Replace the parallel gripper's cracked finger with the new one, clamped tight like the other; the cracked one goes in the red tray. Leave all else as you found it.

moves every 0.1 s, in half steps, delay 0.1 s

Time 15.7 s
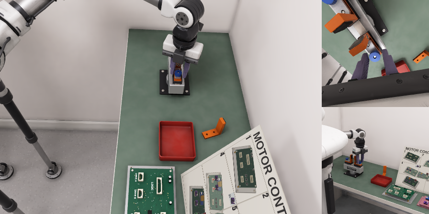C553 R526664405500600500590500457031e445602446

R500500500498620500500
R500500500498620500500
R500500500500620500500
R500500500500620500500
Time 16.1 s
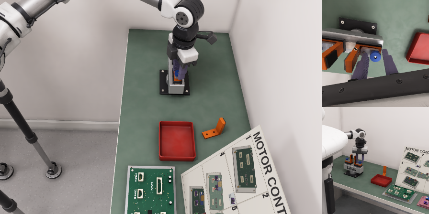C553 R526664405500600500529500404031e446606447

R500500500500620500500
R500500500498620500500
R500500500500620500500
R500502500500620500500
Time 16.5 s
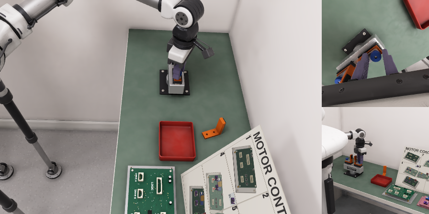C553 R526664405500600500448500414031e446609448

R500500500500620500500
R500500500498620500500
R500500500500620500500
R500500500500620500500
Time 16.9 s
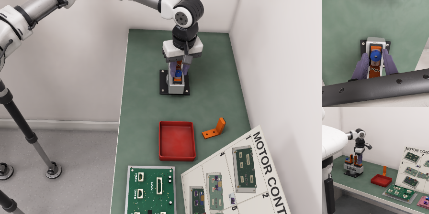C553 R526664405501600500402501480031e446612448

R500500498500620500500
R500500500500620502500
R500500500500620502500
R500500500500620500500
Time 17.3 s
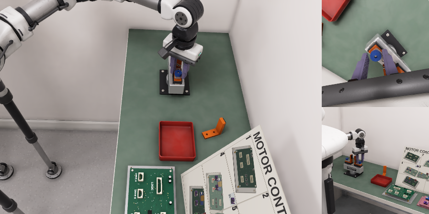C553 R526664405500600500419500559031e447614448

R500500500498618500500
R500500500500608500500
R502500500500592500484
R500500500500572500500
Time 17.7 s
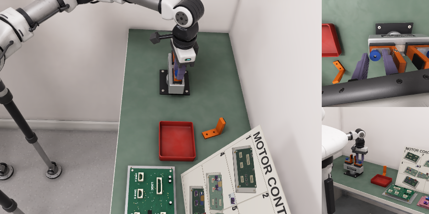C553 R526664405500600500487500599031e447616448

R500500500500552500500
R500500500500528500500
hold
hold
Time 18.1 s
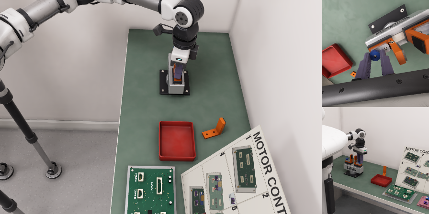C553 R526664405500600500524500597021e447616448

hold
R500500500500500500490
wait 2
R500500500500478500500
R500500500500452500500e502506500
R500500500500418500500
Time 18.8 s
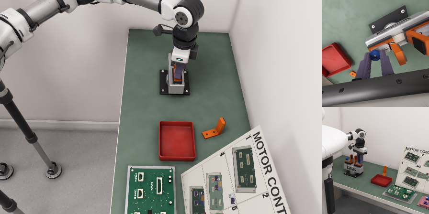C553 R526664405500600500517500599020e447616448

R500500500500396500500
R500500500500384500500
R500500500502380500500
R500500500502380500500
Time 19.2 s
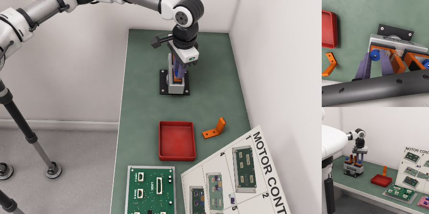C553 R526664405500600500448500585020e447616448

R500500498500380500500
R500500498500380500500
R502500498500380500500
R502500498500380500500
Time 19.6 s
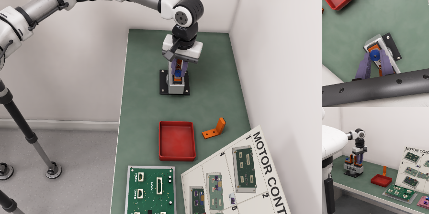C553 R526664405500600500402500519020e446613448

R502500498500380500500
R502500498502380500500
R503500497502380500500
R503500497500380500500e500492498
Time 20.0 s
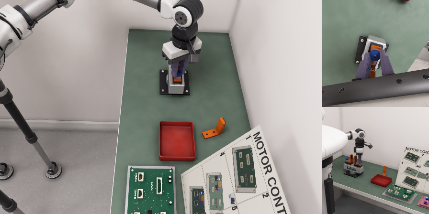C553 R525664405500600500414500449020e446611448

R504500499500380498500
R504500499500380498500
R504500499500380498500
R504500499502380500500
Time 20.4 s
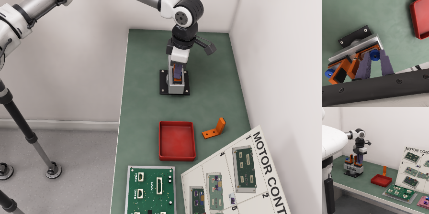C553 R525664405500600500490500401020e446608448

R504500499502380500500
R504500501502378500500
R504500501502378498500
R504500501502380500500e497484497
